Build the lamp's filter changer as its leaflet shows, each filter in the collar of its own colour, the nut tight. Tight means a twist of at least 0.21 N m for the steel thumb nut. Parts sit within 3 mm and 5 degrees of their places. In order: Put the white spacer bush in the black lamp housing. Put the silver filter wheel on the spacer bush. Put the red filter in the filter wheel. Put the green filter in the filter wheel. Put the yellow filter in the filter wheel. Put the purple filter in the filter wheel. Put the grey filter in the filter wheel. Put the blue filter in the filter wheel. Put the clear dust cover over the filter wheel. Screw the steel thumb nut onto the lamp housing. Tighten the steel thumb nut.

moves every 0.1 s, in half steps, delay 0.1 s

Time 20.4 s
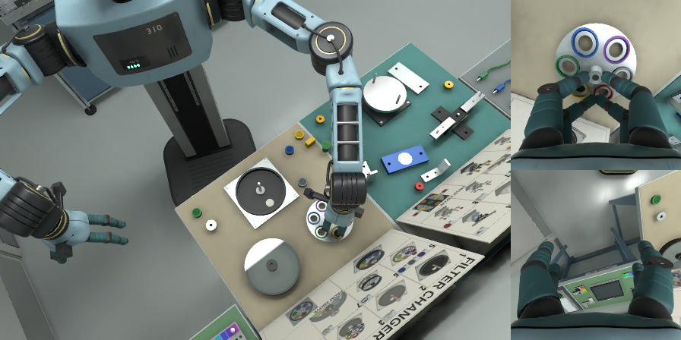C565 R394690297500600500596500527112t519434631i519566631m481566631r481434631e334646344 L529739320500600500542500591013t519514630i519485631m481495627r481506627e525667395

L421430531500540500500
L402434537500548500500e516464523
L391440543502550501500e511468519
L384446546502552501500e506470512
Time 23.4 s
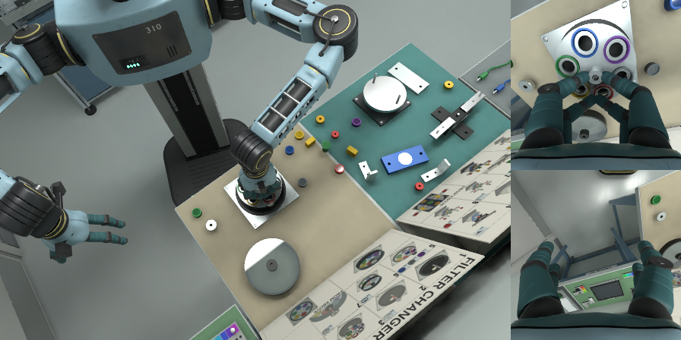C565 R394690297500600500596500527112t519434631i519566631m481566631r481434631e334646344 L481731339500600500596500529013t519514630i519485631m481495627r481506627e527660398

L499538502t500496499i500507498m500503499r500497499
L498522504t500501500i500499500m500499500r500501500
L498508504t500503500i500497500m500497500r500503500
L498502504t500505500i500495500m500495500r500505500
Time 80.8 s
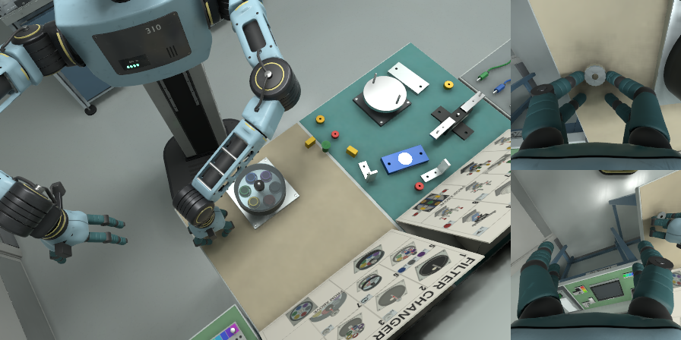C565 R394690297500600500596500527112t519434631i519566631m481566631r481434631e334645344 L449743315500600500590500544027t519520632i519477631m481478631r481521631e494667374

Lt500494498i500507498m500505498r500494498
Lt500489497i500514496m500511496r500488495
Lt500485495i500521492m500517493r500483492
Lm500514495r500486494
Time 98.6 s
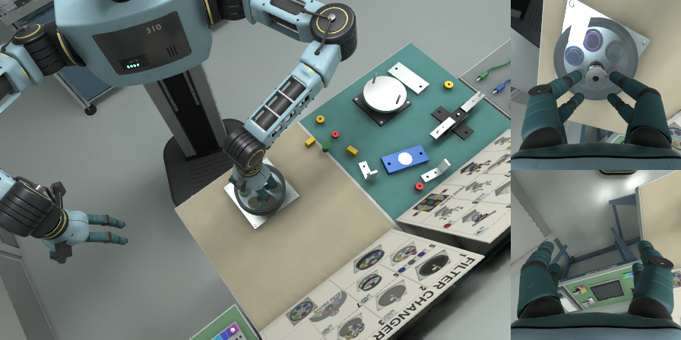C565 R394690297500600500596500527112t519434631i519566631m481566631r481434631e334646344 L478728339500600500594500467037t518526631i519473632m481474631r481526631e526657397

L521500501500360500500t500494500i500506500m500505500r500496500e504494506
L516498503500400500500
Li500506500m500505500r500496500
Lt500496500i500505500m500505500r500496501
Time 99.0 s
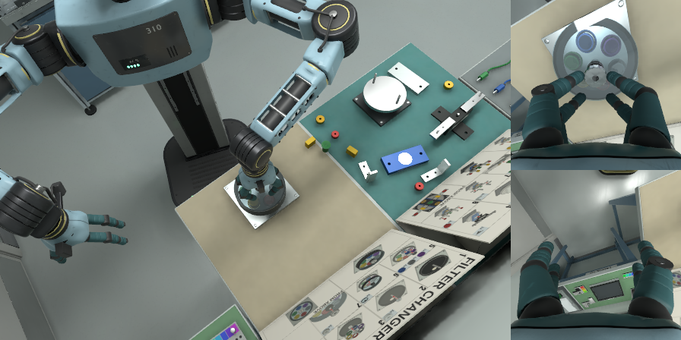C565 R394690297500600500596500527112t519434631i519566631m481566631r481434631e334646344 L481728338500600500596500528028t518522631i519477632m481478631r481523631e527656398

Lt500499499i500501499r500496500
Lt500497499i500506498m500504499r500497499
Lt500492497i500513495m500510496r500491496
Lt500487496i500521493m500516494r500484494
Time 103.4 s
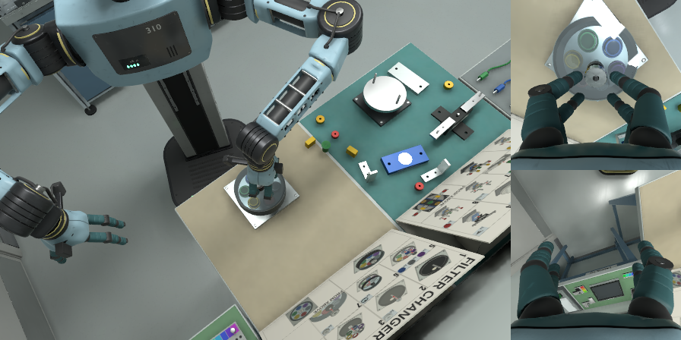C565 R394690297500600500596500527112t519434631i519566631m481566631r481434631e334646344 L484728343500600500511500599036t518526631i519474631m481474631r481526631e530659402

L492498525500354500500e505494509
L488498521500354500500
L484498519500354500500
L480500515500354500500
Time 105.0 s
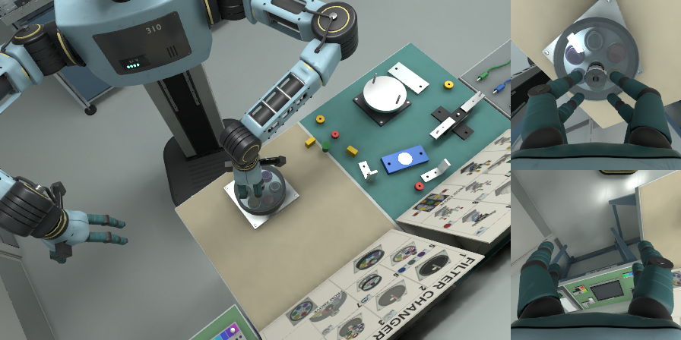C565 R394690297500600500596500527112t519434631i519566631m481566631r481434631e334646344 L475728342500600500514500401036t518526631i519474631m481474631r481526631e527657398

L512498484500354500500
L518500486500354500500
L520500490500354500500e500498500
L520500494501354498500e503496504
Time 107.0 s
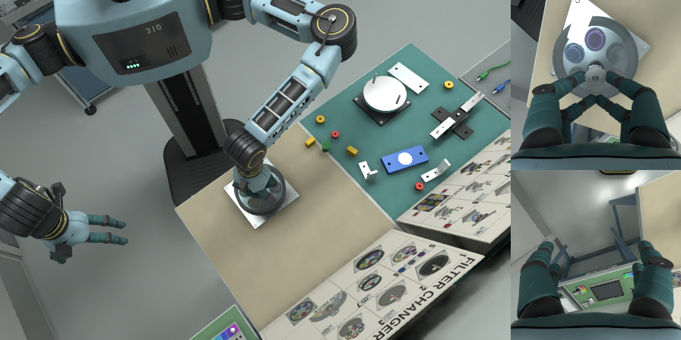C565 R394690297500600500596500527112t519434631i519566631m481566631r481434631e334646344 L477728339500600500585500448024t518519630i519480631m481494627r481506626e526658397

L487498523500644500500
L492498525500646500500t500488496i500518494m500503499r500497499
L497500525500644500500
L501500525500644500500t500489496i500517494m500502499e506498510
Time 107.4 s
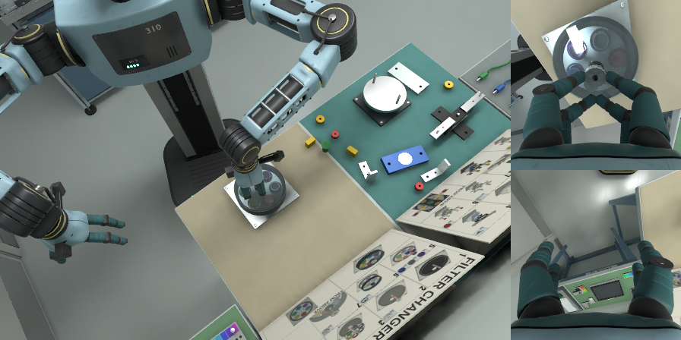C565 R394690297500600500596500527112t519434631i519566631m481566631r481434631e334646344 L475728342500600500507500400024t518519631i519480631m481494627r481507626e527658397

L506500525500644500500r500498499
L511498523500644500500t500489497i500516494m500501499
L516500521500644500500
L518500518500644500500
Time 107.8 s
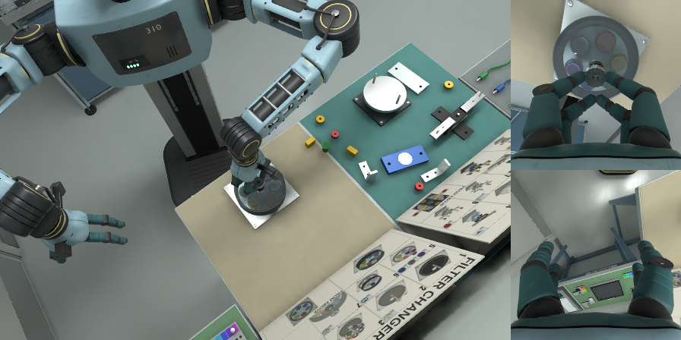C565 R394690297500600500596500527112t519434631i519566631m481566631r481434631e334646344 L476728346500600500430500428024t518519631i519479631m481493627r481507627e528658400

L523500513500644500500
L522500509500646500500t500489497i500516495e510498516
L525500503500646500500t500490497i500515495r500499500e507498512
L523500498500644500500m500501500e505494509
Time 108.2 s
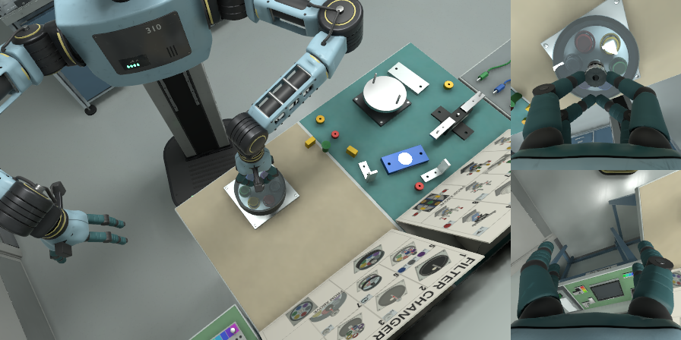C565 R394690297500600500596500527112t519434631i519566631m481566631r481434631e334646344 L480728348500600500400500505024t518519631i519479631m481493627r481507627e530658403

L523500493500644500500i500514495
L520500490500644500500t500491497i500514496m500500501r500499500
L516498485500644500500i500513496r500501500
L513500482500644500500m500499500
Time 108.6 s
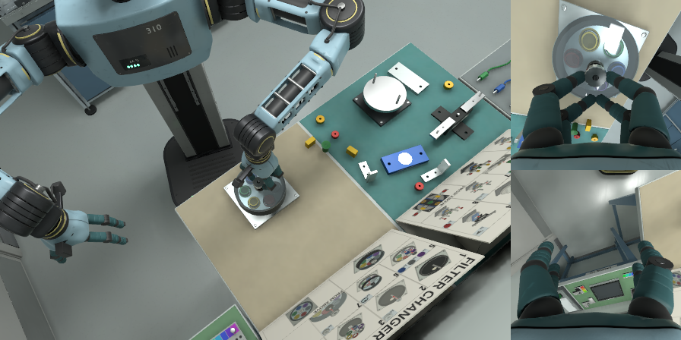C565 R394690297500600500596500527112t519434631i519566631m481566631r481434631e334646344 L483728346500600500429500571024t519519631i519479631m481493627r481507627e531658404

L508500479500646500500t500492497i500512496
L503500479498646499500t500492498m500498500r500501501e489498481
L497500479498646499500m500499500
L495500482498622499500t500496499i500506498r500501500
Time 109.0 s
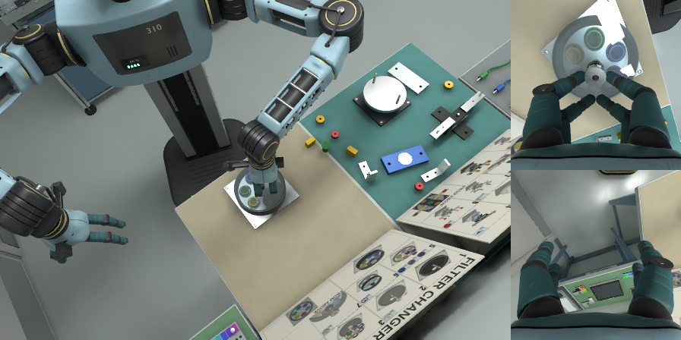C565 R394690297500600500596500527112t519434631i519566631m481566631r481434631e334646344 L484728343500600500506500600024t519519631i519479631m481492627r481509627e530659403

L496500489500580500500t500500499i500501500m500501500r500499499
L497498496500538500500t500502500i500498500m500499500r500502499
Lt500504500i500496500m500496500r500504500
Lt500506500i500493500m500489502r500511502
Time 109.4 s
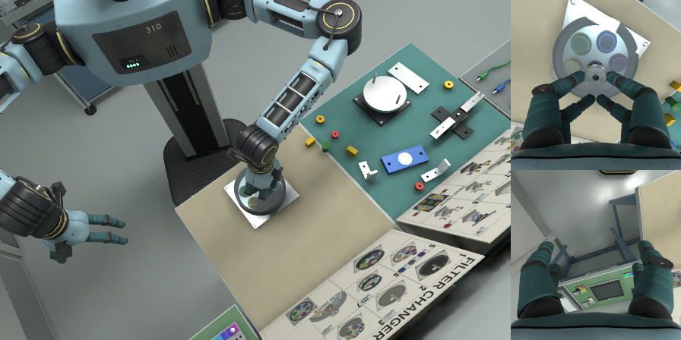C565 R394690297500600500596500527112t519434631i519566631m481566631r481434631e334646344 L484728341500600500550500587028t519521631i519478631m481491627r481509627e529659401

Lt500506500m500487503r500513503
Lt500503500i500498500m500488503r500512503
Li500501500m500491502r500508502
L499500502500492500500t500499500r500505501
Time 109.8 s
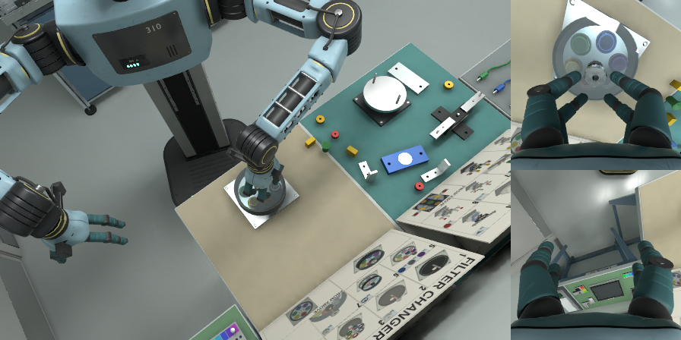C565 R394690297500600500596500527112t519434631i519566631m481566631r481434631e334646344 L484728341500600500550500587039t519527631i519472631m481479630r481522630e529659401

L500500509500452500500r500503501
L501502516500406500500m500498500
L500500522500372500500
L499500526500358500500e505496509
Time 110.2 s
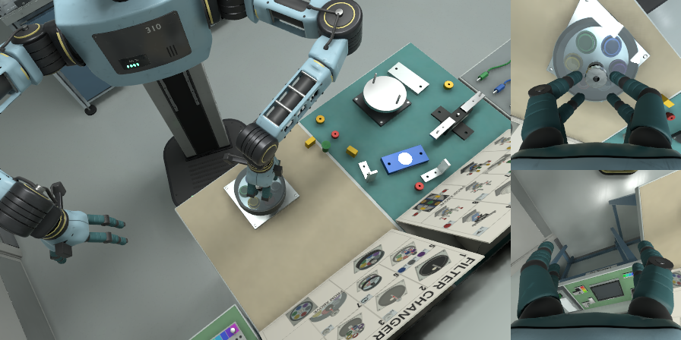C565 R394690297500600500596500527112t519434631i519566631m481566631r481434631e334646344 L484729342500600500510500599036t519526631i519474631m481475631r481525631e530659402

L495500524500354500500
L490500522500352500500
L487498518500352500500
L483498516500352500500e497500496
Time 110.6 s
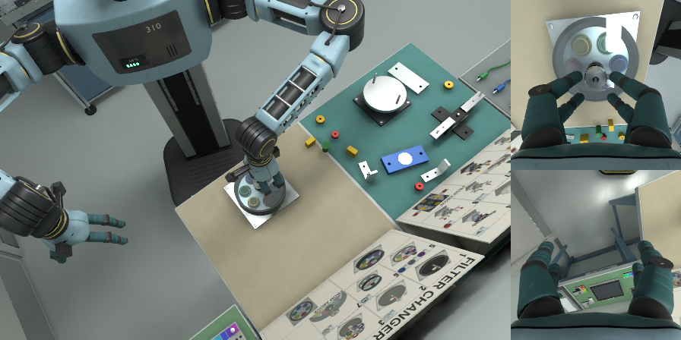C565 R394690297500600500596500527112t519434631i519566631m481566631r481434631e334646344 L483729346500600500432500573036t519526631i519474631m481474631r481526631e531659404

L480498513500354500500e495494493
L479500507500354500500
L479500503500354500500
L479498499500352500500
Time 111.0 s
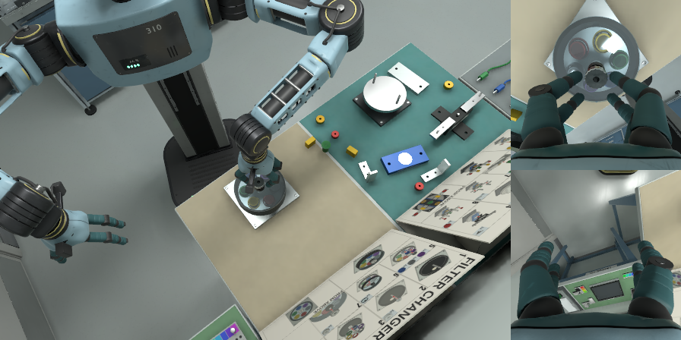C565 R394690297500600500596500527112t519434631i519566631m481566631r481434631e334646344 L480729347500600500400500496036t519526631i519474631m481474631r481526631e530658403

L478498494500352500500
L480498490500352500500e486498478
L485500486500354500500e484494477
L488500483500354500500
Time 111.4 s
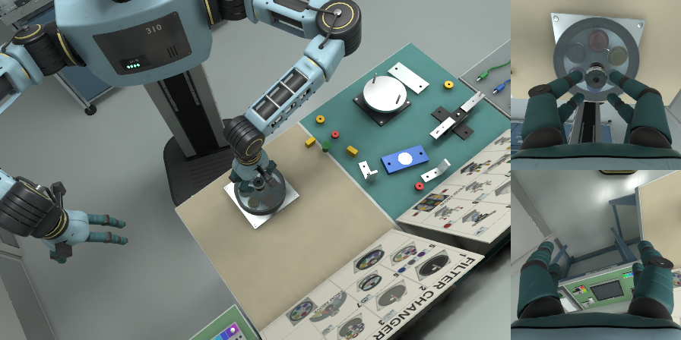C565 R394690297500600500596500527112t519434631i519566631m481566631r481434631e334646344 L476728346500600500438500422036t519526631i519474631m481474631r481526631e528658400

L493500481500354500500
L498498481500352500500
L502498481500352500500
L506500483500352500500
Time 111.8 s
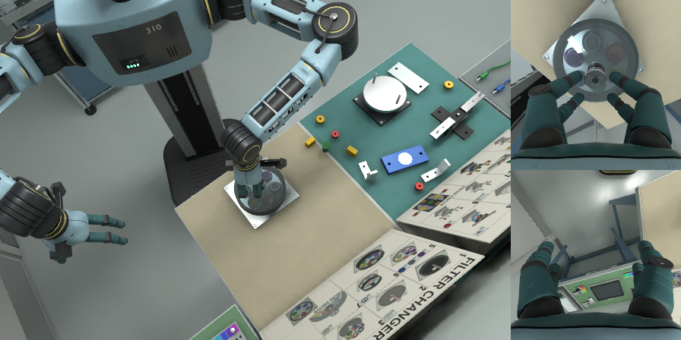C565 R394690297500600500596500527112t519434631i519566631m481566631r481434631e334646344 L476729342500600500519500402036t519526631i519474631m481474631r481526631e527658397

L510500485500354500500e495496493
L513498486500354500500
L516498490498354499500
L519498493500360500500t500496500i500505500m500504500r500495500
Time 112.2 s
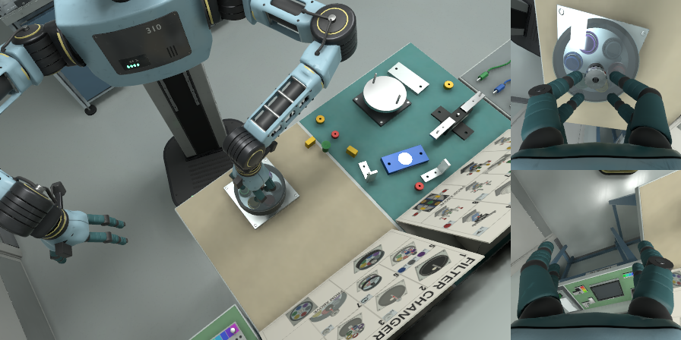C565 R394690297500600500596500527112t519434631i519566631m481566631r481434631e334646344 L477729339500600500587500450036t519526631i519474631m481474631r481526631e526658397

L515500496500400500500
L509500500500446500500t500496500i500505500m500504500
Lt500496500i500505500m500504500r500495500
Lt500496500i500499500m500504500r500495500
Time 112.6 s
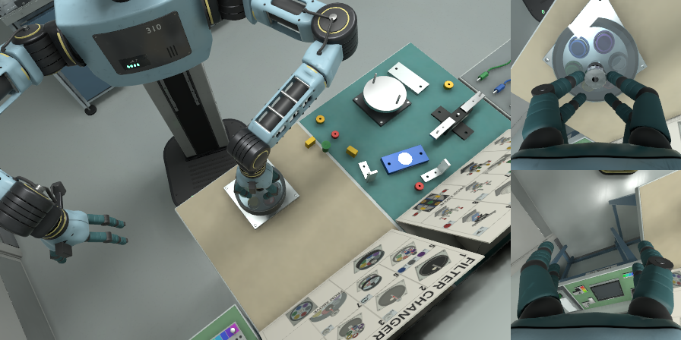C565 R394690297500600500596500527112t519434631i519566631m481566631r481434631e334646344 L479729339500600500600500492028t519521631i519478631m481478631r481521631e526658397

Lt500496500i500499500m500504500
Lt500501500m500504500r500495500
Lm500504501r500495500
Lm500504501r500495500
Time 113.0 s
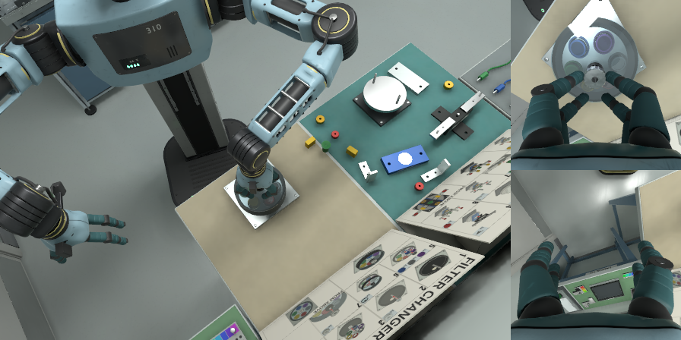C565 R394690297500600500596500527112t519434631i519566631m481566631r481434631e334646344 L480729339500600500600500492029t519521631i519476631m481483631r481515631e527658397

Lm500504500r500495500
L499498502m500505500r500495500
Lm500506500r500495500
Lr500495500
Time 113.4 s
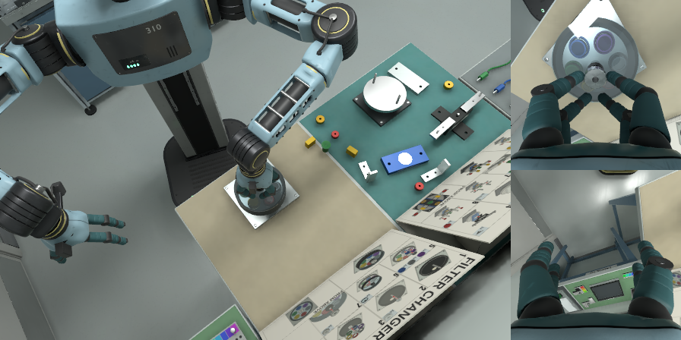C565 R394690297500600500596500527112t519434631i519566631m481566631r481434631e334646344 L479729339500600500600500492029t519522631i519476631m481488631r481510631e526658397

Lm500505500r500495500
Lm500506500r500496500
Lt500499500i500502499m500502499r500499499
Lt500486495i500522492m500519489r500482489
Lt500495500i500505500m500504499r500498500
Lt500496499i500507498m500508497r500493497
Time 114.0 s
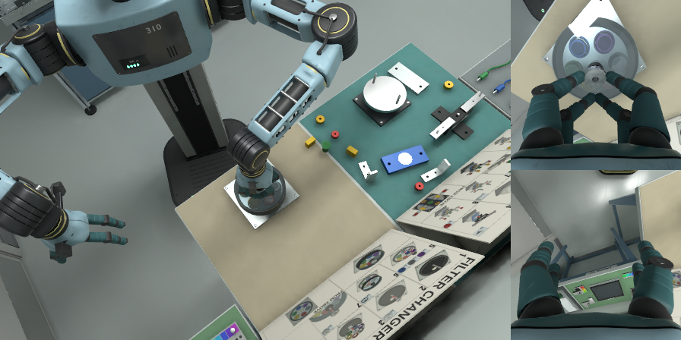C565 R394690297500600500596500527112t519434631i519566631m481566631r481434631e334646344 L479729339500600500600500492025t519520631i519478631m481494631r481506631e526658397

Lt500484494i500526489m500525485r500476485
Lt500472485i500542474m500539468r500462468
Lt500469482i500546468m500542461r500459461
L498498504500508500500t500469482r500459462
L491498505500548500500t500470483m500541462
L486498506500592500500e495496493
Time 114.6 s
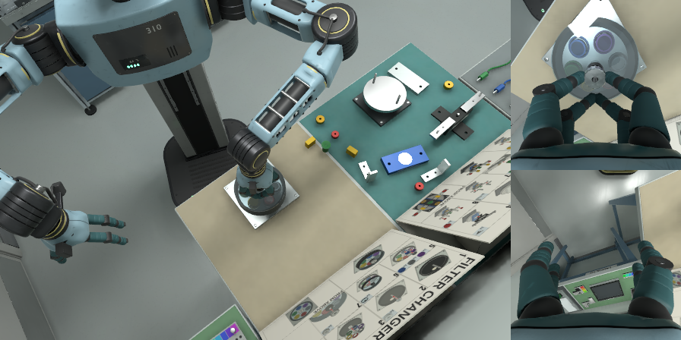C565 R394690297500600500596500527112t519434631i519566631m481566631r481434631e334646344 L479729339500600500599500489022t519518630i519480631m481495630r481504630e526658397

L481498511500628500500
L481498515500640500500
L484498519498644499500
L488498521498644499500
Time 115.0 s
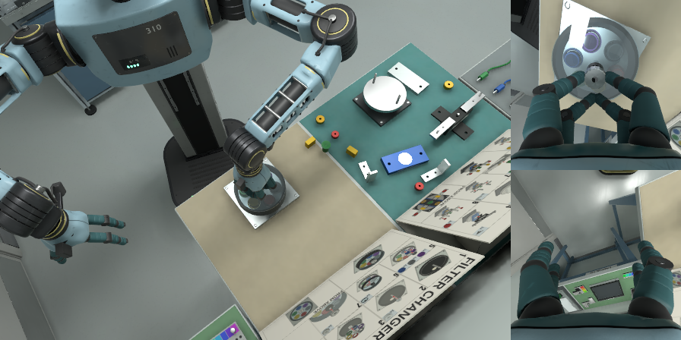C565 R394690297500600500596500527112t519434631i519566631m481566631r481434631e334646344 L477729339499600500576500435022t519518630i519480631m481495630r481504630e526658397

L492498525500644500500
L497498525500644500500e504496506
L501498525500644500500
L506498525498644499500
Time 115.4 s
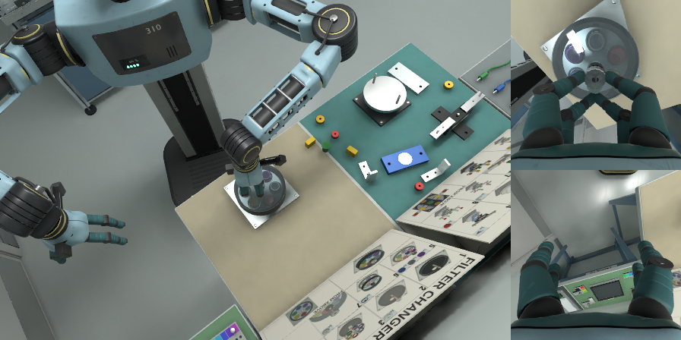C565 R394690297500600500596500527112t519434631i519566631m481566631r481434631e334646344 L475729343500600500491500400022t519518630i519480631m481495630r481504630e527658398

L511498523498644499500
L515498520500646500500
L519498516500646500500
L521498512500644500500e510498516
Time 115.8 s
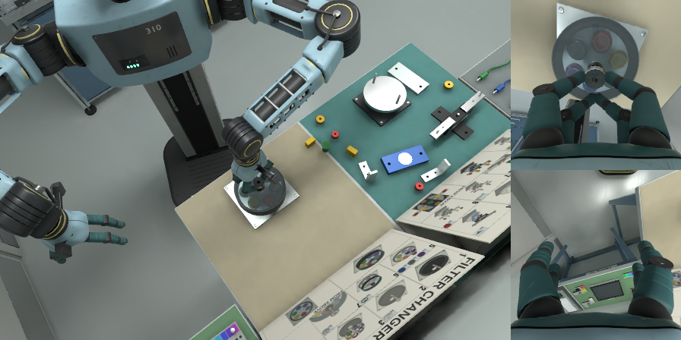C565 R394690297500600500596500527112t519434631i519566631m481566631r481434631e334646344 L477729346500600500420500441022t519518630i519480631m481495630r481504630e529659401

L523498507500644500500e507496512
L523498502500642500500e507494512
L523498498500636500500
L520498494499628502500
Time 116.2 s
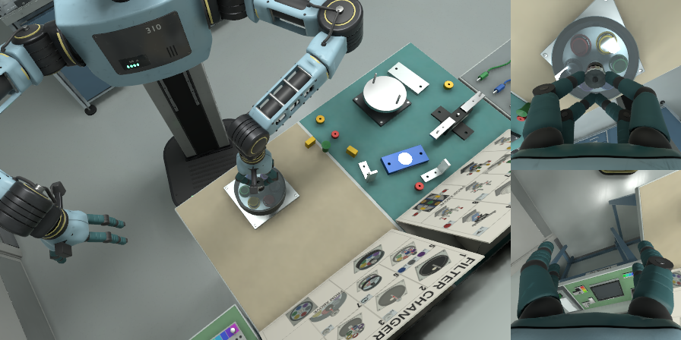C565 R394690297500600500596500527112t519434631i519566631m481566631r481434631e334646344 L480729347500600501401500510022t519518630i519480631m481495630r481504630e530658403

L517498493499618502500
L513498491500608500500
L511498490498598499500
L508498488498590499500
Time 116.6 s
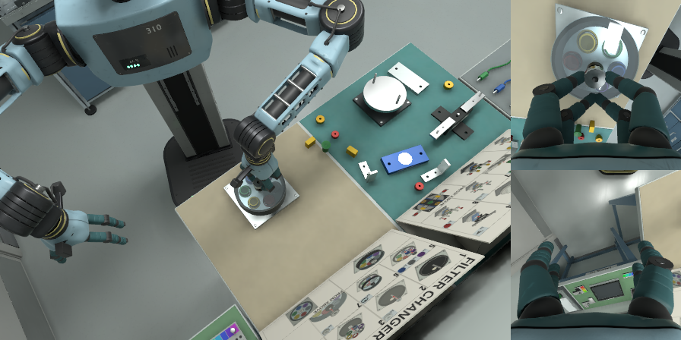C565 R394690297500600500596500527112t519434631i519566631m481566631r481434631e334646344 L483729346500600501431499573022t519518630i519480631m481495630r481504630e531659404

L507498490500582500500e496496494
L504498491500574500500
L503498490500566500500
L502498492500556500500
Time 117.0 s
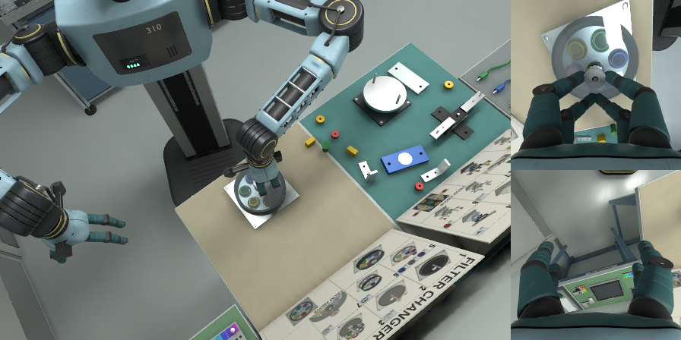C565 R394690297500600500596500527112t519434631i519566631m481566631r481434631e334646344 L484729344500600500474500597022t520518630i519480631m481495630r481504630e530659403

L506498496500538500500
hold
hold
hold
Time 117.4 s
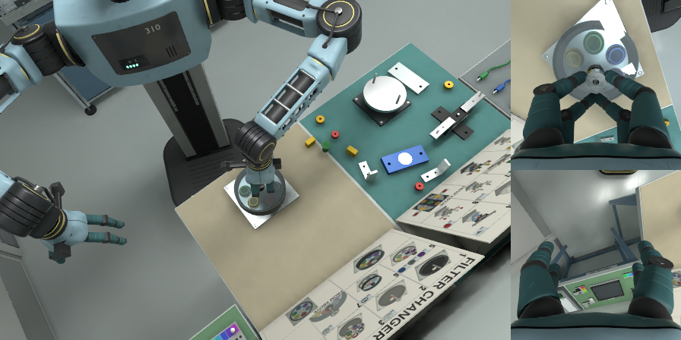C565 R394690297500600500596500527112t519434631i519566631m481566631r481434631e334646344 L483729343500600500500500600021t521518630i519481630m481495630r481504630e530659402

Lt497471484i501544468
hold
Lt499484494i501526488m500525485r500476485
Lt501500500i500500501m500500499r500499500
Lt501502500i500498500m500498500r500502500
Lt500504500i500496500m500496500r500504500
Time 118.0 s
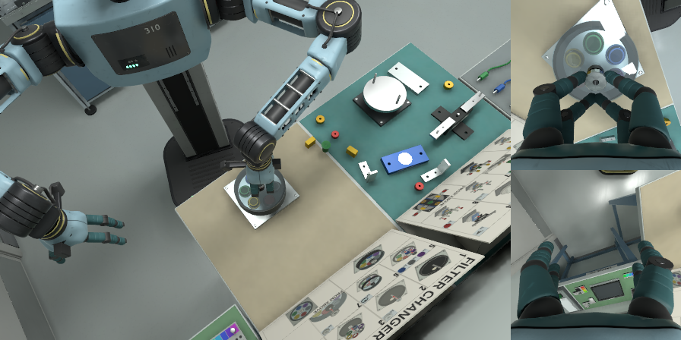C565 R394690297500600500596500527112t519434631i519566631m481566631r481434631e334646344 L483729343500600500500500600024t521519630i519480631m481493631r481505631e530659402

Lt499510500i500490499m500485500r500516500
Lt499514500i500487499m500480500r500521500
Lt498509500i500491500
Lt499501501i500499501
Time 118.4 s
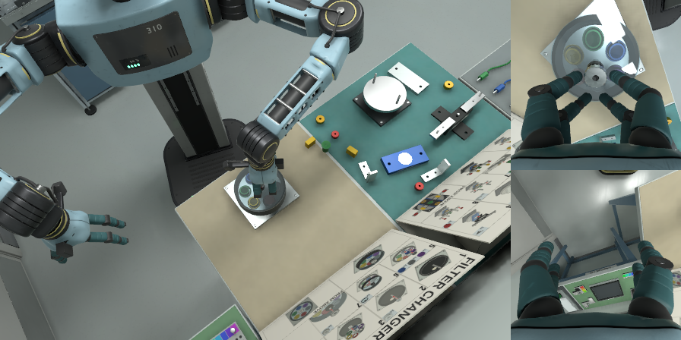C565 R395690297500600500596500527112t519434631i519566631m481566631r481434631e334646344 L484729343500600500500500600045t520531630i519469631m481479631r481520631e530659403

Lt499496501i500503501m500495500r500505500
hold
L499492502
L499478502r500501500
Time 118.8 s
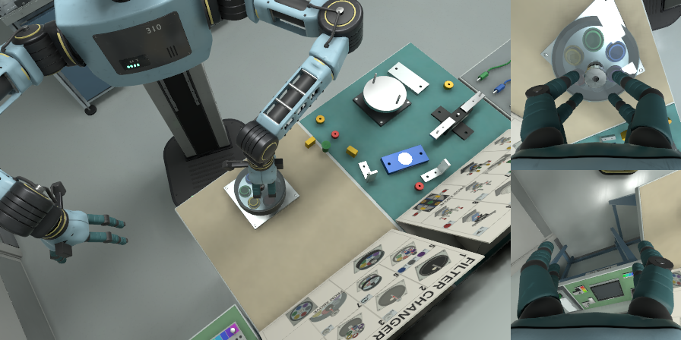C565 R394690297500600500596500527112t519434631i519566631m481566631r481434631e334646344 L484729343500600500500500600043t519529631i519470631m481472631r481527631e530659403

L502458505
L509434509500498500500
L526418519500494500500
L549408532500492500500
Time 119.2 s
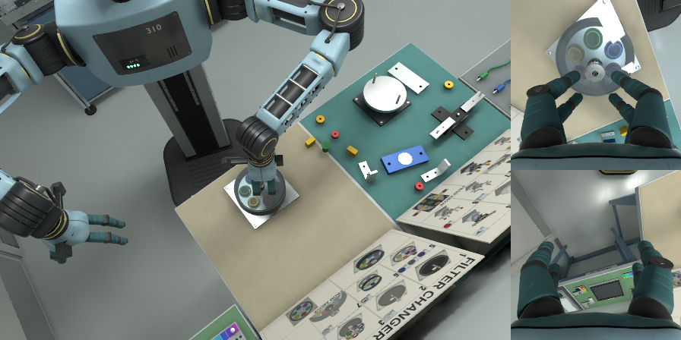C565 R394690297500600500596500527112t519434631i519566631m481566631r481434631e334646344 L485723343500600500500500600041t519528631i519471631m481472631r481528631e531657404

L572410548500492500500
L589418559500490500500
L603432567502490501500e529494596
L610446571502490501500
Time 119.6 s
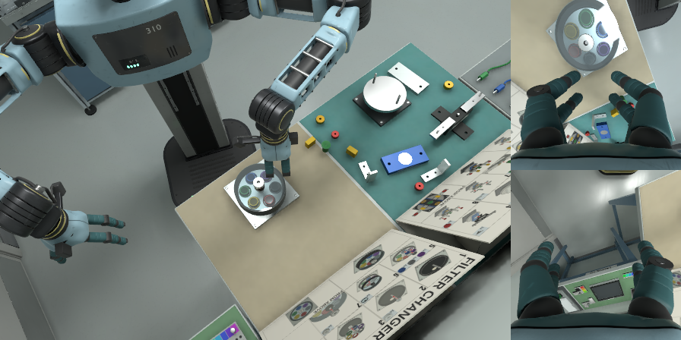C565 R394690297500600500596500527112t519434631i519566631m481566631r481434631e334646344 L497707351500600499494501600041t519528631i519471631m481472631r481528631e537654420

L608462570503492499500
L598474565503492499500
L578484551
L554492535
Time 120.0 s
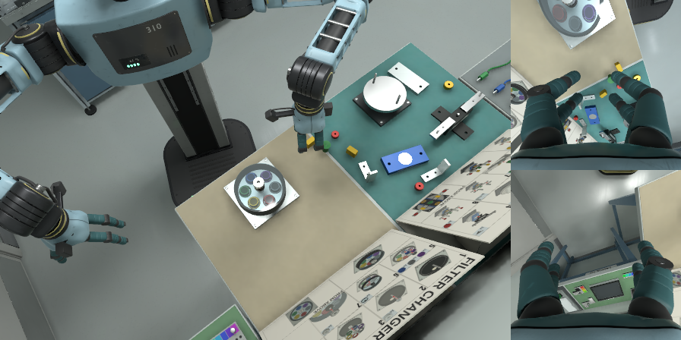C565 R394690298500600500596500527112t519434631i519566631m481566631r481434631e334646344 L515700362499600499490501599041t519528631i519471631m481472631r481528631e540656435

L532496522501498498500
L514498511501498498500
hold
hold
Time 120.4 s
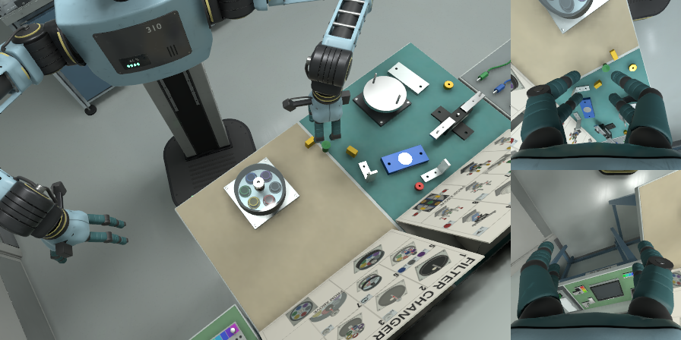C565 R394690297500600500596500527112t519434631i519566631m481566631r481434631e334646344 L521700365499600500489500599041t519528631i519471631m481472631r481528631e540657439

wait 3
L497498501
L496498500
hold
hold
